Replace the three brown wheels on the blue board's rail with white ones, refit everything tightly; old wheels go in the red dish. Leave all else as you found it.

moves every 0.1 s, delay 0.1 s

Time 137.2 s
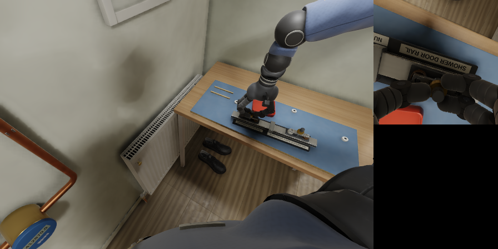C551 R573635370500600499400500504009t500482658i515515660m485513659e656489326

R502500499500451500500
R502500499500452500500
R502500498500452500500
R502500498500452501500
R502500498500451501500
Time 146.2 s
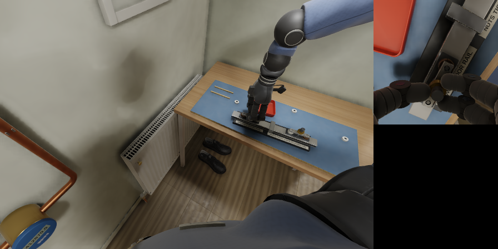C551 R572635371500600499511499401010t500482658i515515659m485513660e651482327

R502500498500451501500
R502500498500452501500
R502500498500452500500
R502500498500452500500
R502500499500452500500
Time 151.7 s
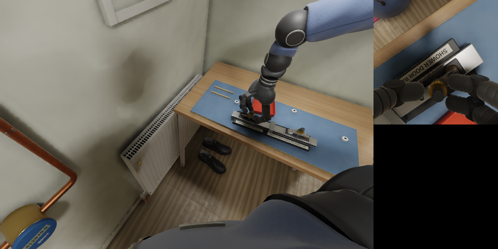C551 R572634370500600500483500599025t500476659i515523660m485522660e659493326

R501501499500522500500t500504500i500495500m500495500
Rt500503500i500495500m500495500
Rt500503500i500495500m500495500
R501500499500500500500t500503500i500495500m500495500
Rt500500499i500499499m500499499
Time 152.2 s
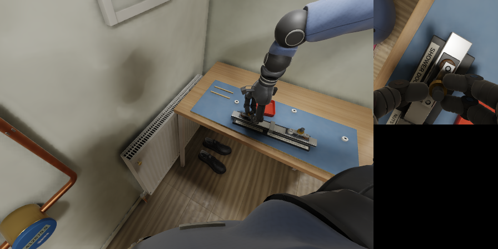C551 R572634370500600499503501600014t500480659i515517661m485516661e659493326

R502501499t500504497i500496498m500496498
R502501499500491500500t500508495i500493496m500493496e492500511
R502500499500480500500t500509495i500492496m500492496
R502500499500468500500t500509496i500491496m500492496
R502500499500458500500t500507497i500492497m500494497
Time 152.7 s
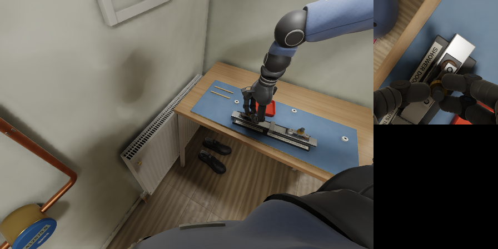C551 R572635370500600499483501599011t500482657i515516660m485514659e659494326

R502500499500453501500
R502500499500452501500t500508496i500491496m500493497
R502500499501452500500t500510495i500489495m500491496
R501500499501451500500
R501501499500452500500
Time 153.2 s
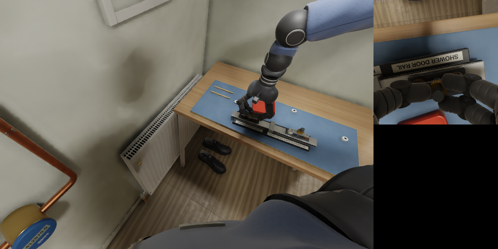C551 R573634370500600500410500543010t500482658i515516660m485514660e657491325

R501501499500453500500e487494512
R501500499500452500500
R501501499500452500500
R501501499501452500500
R501501498501452501500
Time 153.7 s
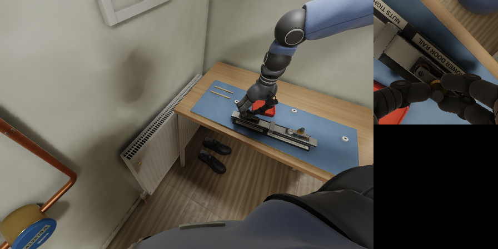C551 R573634371500600499406500467010t500482658i515516660m485513660e655487326

R501501498500452501500
R501501498500452500500
R501501498500452500500
R501501498500452500500
R502501498500451501500e488496511
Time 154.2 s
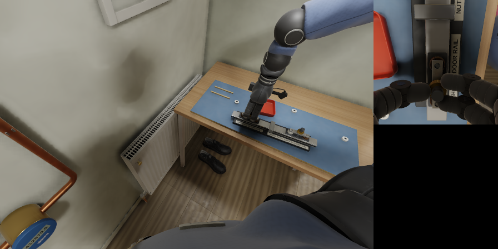C551 R572634371500600499475499403010t500482658i515515660m485513660e652484326

R502501498500450501500
R502501498500450500500
R502501498500450500500
R502501498500450500500
R502501498500450501500
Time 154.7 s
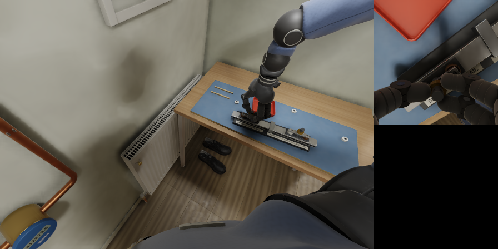C551 R572634371500600499554499416010t500482658i515515660m485513660e650481327

R502501498500450501500
R502501498500450500500
R502501498500451500500e486495511
R502501498500451500500
R503501498500452500500
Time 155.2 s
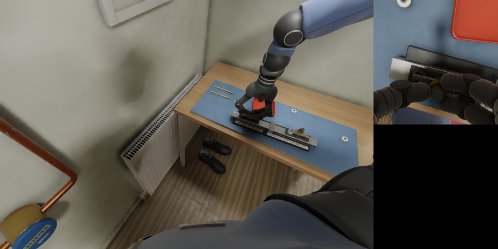C551 R572634370500600499600500492010t500482658i515515660m485513660e647478327

R503501499500452500500
R502501499500452500500
R502500499500452501500
R503501499500455501500t500506497i500494496m500495497
R503501499500463500500t500501500i500499500m500499500
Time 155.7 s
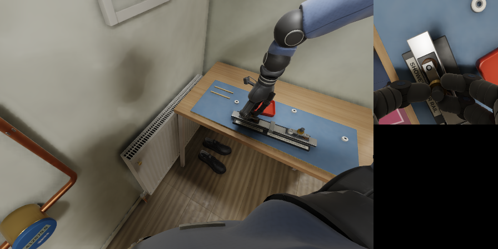C551 R572634370499600499564501577009t500482658i515515660m485513660e645475326

R502501499501473500500t500499500i500501500m500501500
R501501499500486500500t500498500i500503500m500503500
Rt500497500i500503500m500504500
R502501500500500500500t500493501i500506500m500508500
Rt500493500i500507500m500510500
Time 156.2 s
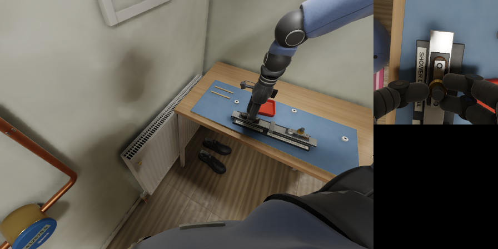C551 R572634370500600499543501590019t500478658i515520660m485518660e644473327

Rt500496500i500505500m500507500
Rt500499500i500502500m500503500
hold
R501500499
R502498499
R504495499
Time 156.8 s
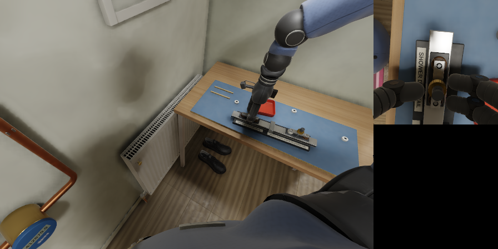C551 R572634370500600499543501590028t500474658i515524660m485524660e644473326

R506494498t500502500i500499500
R506495498t500504499i500498499m500498499
R506497499t500501500i500499500m500499500
Rt500502499i500499499m500498499
Rt500502499i500498499
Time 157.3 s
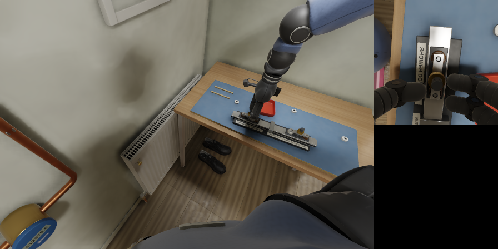C551 R574631369500600499543501590024t500476658i515523660m485523660e646472323

R501500499t500500501i500499500m500499500
Rt500503501i500496501m500496501
Rt500503501i500496501
Rt500504500i500495500m500496500
Rt500503500i500495500m500495500
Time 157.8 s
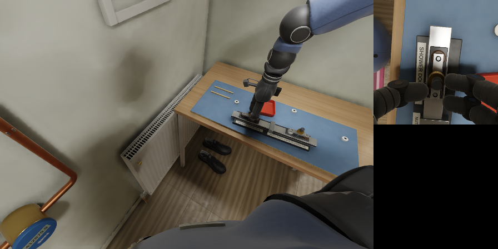C551 R574631369500600499543501590015t500481659i515518660m485519660e646472323

Rt500503500i500495500m500495500
Rt500503500i500495500m500495500
Rt500504500i500499500m500495500
Rt500504500m500495500
Rt500499500m500495500
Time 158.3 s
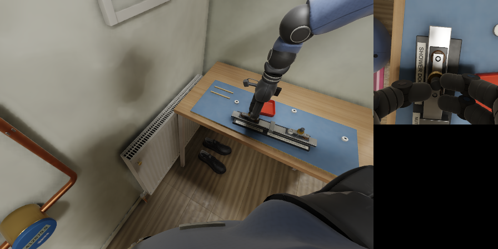C551 R574631369500600499543501590007t500485659i515515661m485512660e646472323

Rm500495500
Rt500501499i500498499m500500499
Rt500504498i500497498m500500499
Rt500503499i500498499m500501499
Ri500497499
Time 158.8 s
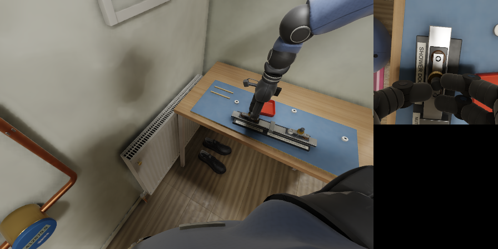C551 R574631369500600499543501590005t500485658i515515660m485509659e646472323

hold
hold
R502499500
R502497500
R502493499
R501491499500501500500
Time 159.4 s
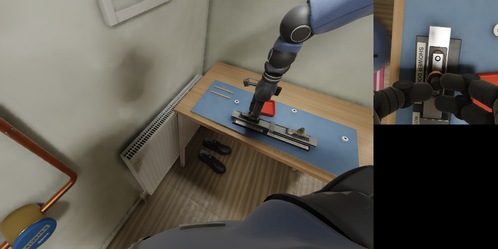C551 R574630369500600499543501590005t500485658i515515660m485509659e646471322

R499492501500506500500
R497494504500512500500
R493497508500523500500
R489500511500535500500
R486501513500542500500t500502499e496522528
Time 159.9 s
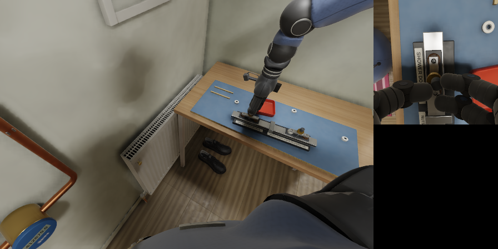C551 R571627372500600499564501576005t500485658i515515660m485509659e643470324

R484501514501545500500t500503499i500497499m500499500e508539529
R485501515501547501500e499530528
R485501515500547500500e482511528
R484500515500546500500i500496498
R483500514501547500500
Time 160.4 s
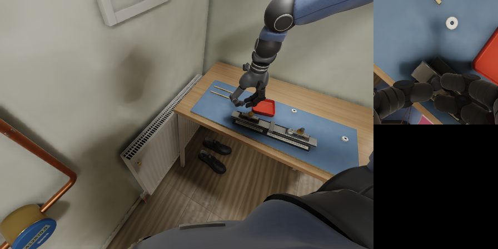C551 R562627380500600499600500503004t500485659i515515661m485509659e644482333

R484500515501547500500
R484501516500547501500
R485501516500547501500e478506525
R485501516500547501500e477507525
R484503515500547500500e475508526
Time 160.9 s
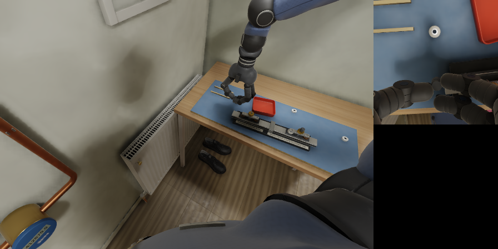C551 R553627390500600499561499420004t500485659i515515660m485508659e636483342

R484508515500548500500e474511528
R485517515500546500500e475516530
R486527514501542501500e475522532
R489535511501533501500e476526531
R494536506500522501500e479524527
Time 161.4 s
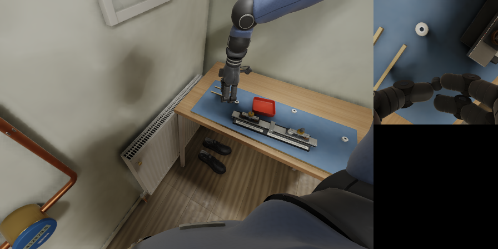C551 R545636397500600499492499400004t500485659i515515660m485508659e628492353

R498531502500512501500e483521522
R500521500e486516517
R501512499e487512513
R501506499
Rt500501499i500498499
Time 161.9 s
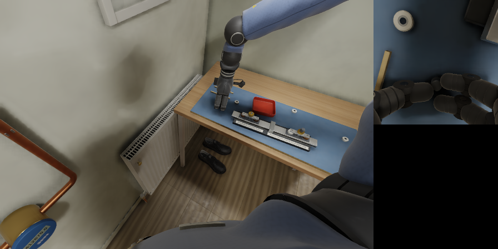C551 R543648398500600499477499403004t500485659i515515660m485508659e626497357

R501502499t500500501i500500501
Rt500498500i500502500m500502500
Rt500497500i500503500m500503500
Rt500496500i500505500m500505500
Rt500491500i500509500m500511500
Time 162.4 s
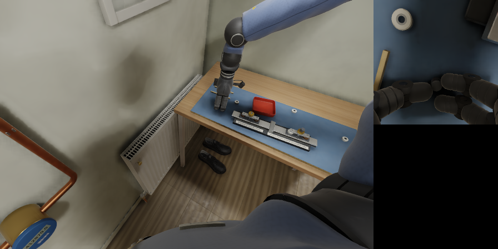C551 R543648398499600499477499403007t500484658i515516660m485510659e626498358

Rt500490501i500510501m500511501
Rt500491501i500509500
Rt500494501
hold
Ri500500501
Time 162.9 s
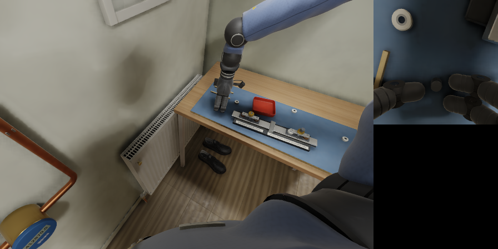C551 R544648398499600499477499403029t500473658i515527660m485522660e626498358

Rt500501501i500498501
Rt500503500i500496500
Rt500502500i500499500
Rt500504498i500499499m500498499
R501498499i500499499
R501493499t500503499
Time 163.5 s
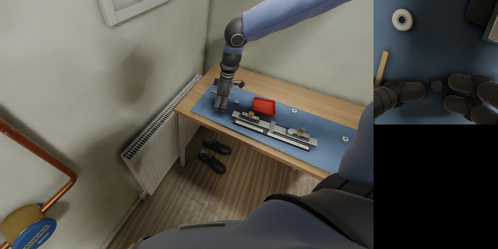C551 R543647398499600499477499403023t500477657i515525659m485520659e626497357

R502483499500501500500t500501500
R503472498500503500500t500499501m500502501
R505464495500511500500t500497501i500500501m500504501
R509462491500522500500t500497501m500504501
R513466488500533500500e511495489
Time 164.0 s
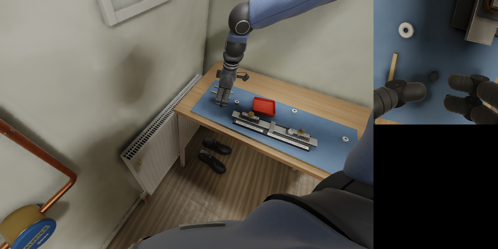C551 R546631396499600500455500411026t500475658i515524660m485523660e632490350

R518476485500542500500e514502490
R521488484499548499500m500501500e515507493
R521496484499549500500
R520500484499550500500
R520501483499550499500
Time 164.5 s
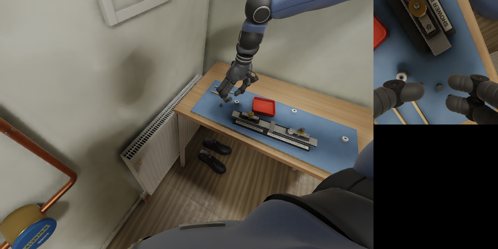C551 R555626388499600500405499469028t500474658i515524660m485524660e646494340

R520500482499550499500e510511497
R519500482500550500500e512512495
R520501482500550500500e511512495
R521501483499550500500e510512495
R521501483499550500500e510511494
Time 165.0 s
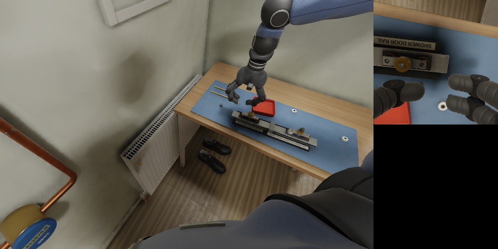C551 R564626380500600500418500557028t500474658i515524660m485525660e658502332

R520501483499550500500e510510493
R519501483499548500500e510510493
R519500485500545500500e509510493
R515500487500537500500e502502497
R511501491499525500500e495490501
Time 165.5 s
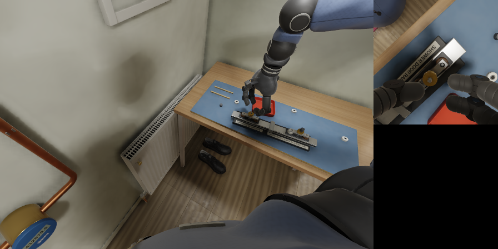C551 R573626372499600500487500599028t500474658i515524660m485525660e669510322

R506501495499513499500e490484507
R503500498500505499500e488486510
R502501499500501500500
R502501499
hold
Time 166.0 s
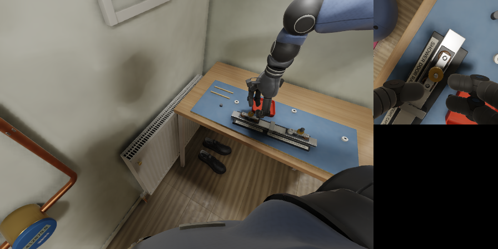C551 R575626371500600499499501600028t500474658i515524660m485525660e669507321

R501503499
R500508499
R500512499
R501515499
R502514498
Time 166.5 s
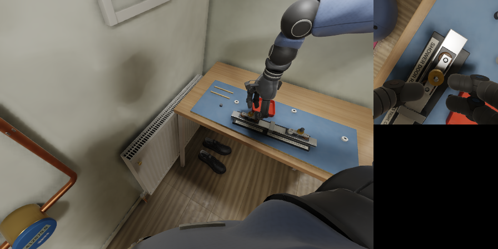C551 R574630370500600499499501600028t500474658i515524660m485525660e668508323

R502512499501499500500
R501509499
R501505499
R501502499
hold
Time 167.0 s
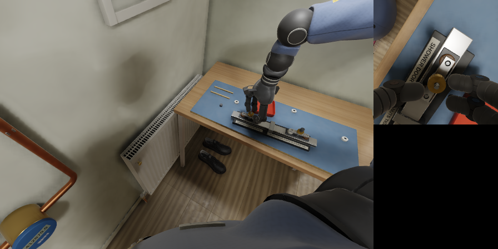C551 R574634370500600500498500600028t500474658i515524660m485525660e667509324

Rt500505500i500495500m500495500
hold
Ri500495500m500495500
Rt500503500i500495500m500495500
Ri500501500m500495500
R502501499t500498500i500501500m500495500
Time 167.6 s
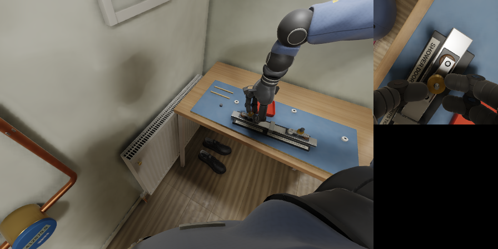C551 R574634370500600500498500600017t500479659i515519661m485518660e667509324

Rm500495500
Rm500495500
Rm500495500
Rm500495500
Rm500495500
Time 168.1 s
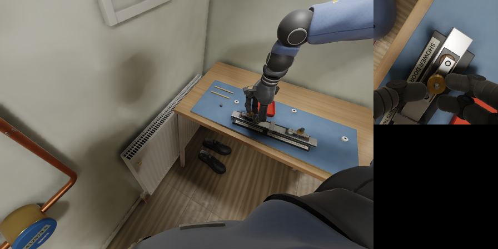C551 R574634370500600500498500600016t500477659i515521660m485511660e667509324

Rt500505499i500497499m500499499
Rt500508497i500494497m500498497
Rt500510496i500492497m500496497
Ri500493497
Rt500507497i500492497m500496499
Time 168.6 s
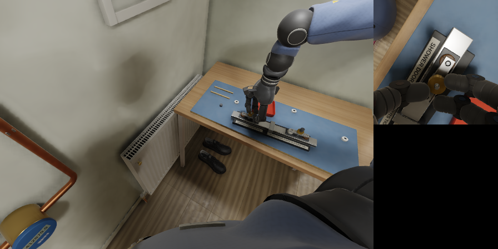C551 R574634370500600500498500600009t500481658i515519660m485506657e667509324

Rt500508496i500491497
Rm500498500
Rt500508496i500491497
hold
hold
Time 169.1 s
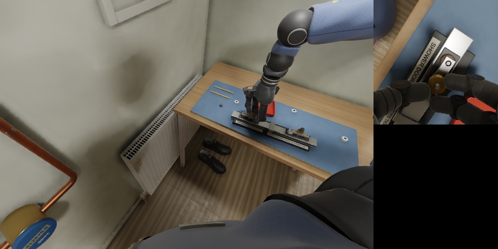C551 R574634370500600500498500600006t500483658i515520660m485502657e667509324

R501500500500489500500t500508496i500489496m500499500
R501500501500477500500
R501500502500465500500e489493512
R501500503500456500500
R500501502500451500500
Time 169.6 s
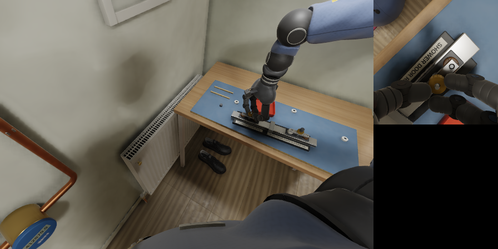C551 R574634371500600500452500588005t500483658i515520661m485502657e666508325

R499500502500451500500e486490514
R498500502500451500500
R498500501500452501500
R498500500500460500500
R499500499500470500500
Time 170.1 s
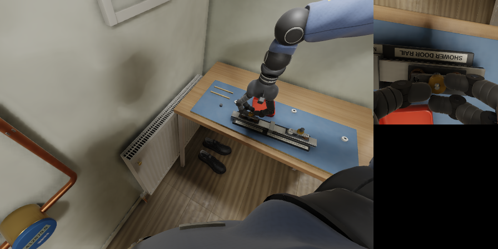C551 R573634372500600500404500527005t500483658i515520661m485501657e664505326

R500499499500484500500
R501498499
R501498499e492499510
R501498499e492499510
Re491496510
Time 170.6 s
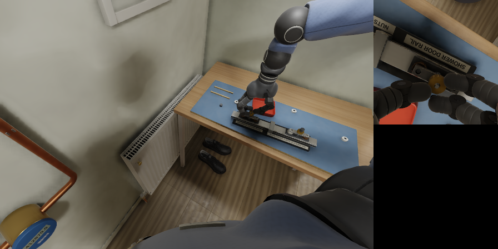C551 R572633372500600500400500507005t500483658i515519661m485501657e664505326

hold
R501500499500500500500
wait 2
R501499499
R501498499
R501498499
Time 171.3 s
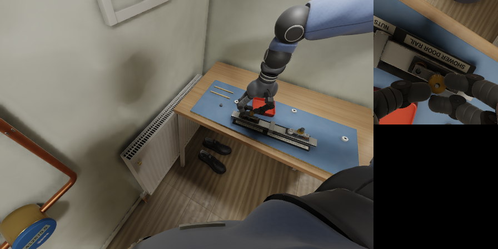C551 R572633372500600499400500507005t500483658i515519661m485501657e664504326

hold
hold
R501498499
R501496499
R501492499
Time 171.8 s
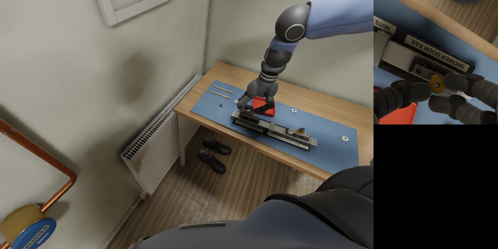C551 R572631372500600499400500507005t500483658i515519661m485501657e664504325

R501489499
R499489500500499500500t500508496i500488494
R495491501500497500500
R485496506500493500500
R473499512500487500500
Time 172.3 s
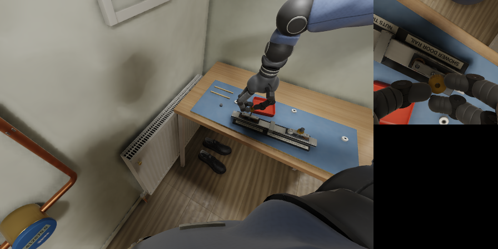C551 R567627374500600500400500499005t500483658i515520661m485501657e661500327

R459501518500480500500
R448501521500475501500e438476550
R443505523500473501500e433483552
R444511523501472501500e431490550
R449522521501475501500e433500548
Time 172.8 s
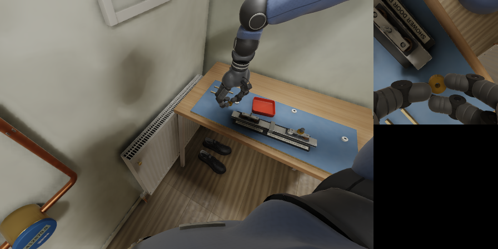C551 R540630386501600500411501454005t500483658i515520661m485501657e633489348

R457530517500479501500e441510544
R471536512500486502500
R485534507501492502500
R496526502501496501500
R500516500
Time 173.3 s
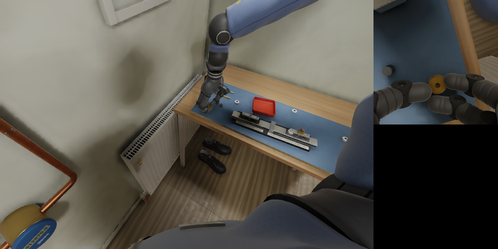C551 R529646390501600499421500438005t500483658i515520661m485501657e615494362

R501509499501500501500
R502505499t500505498i500490496
R502503499t500502499i500497499
Rt500499500i500501500m500501500
R502502500t500498500i500502500m500502500
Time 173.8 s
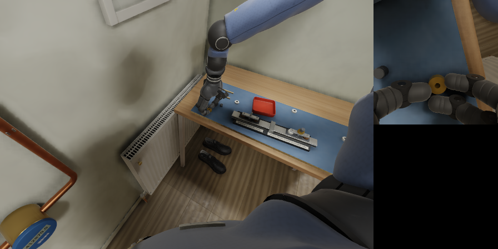C551 R528647391500600500421500438007t500482658i515521661m485502657e615496363

Rt500497500i500503500m500504500
Rt500496500i500504500m500505500
Rt500490500i500509500m500519502
Rt500493500i500510499
Rt500497500i500509499m500515502
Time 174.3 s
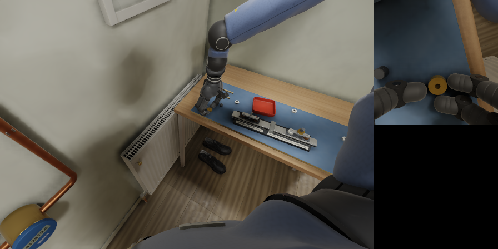C551 R529648391500600500421500438029t500473658i515530660m485519659e615496363

Rt500501500
Ri500498500m500503501
Ri500493500
Ri500492500
hold
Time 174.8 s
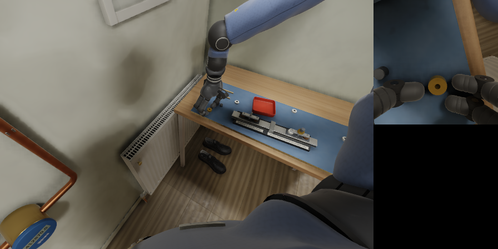C551 R529648391500600500421500438028t500474658i515527660m485524660e615496363

hold
R501496499t500502500i500498500m500499500
R502489499t500501499i500499500
R503478498t500501500i500499500
R507469497500499500500t500501499i500498499m500498499
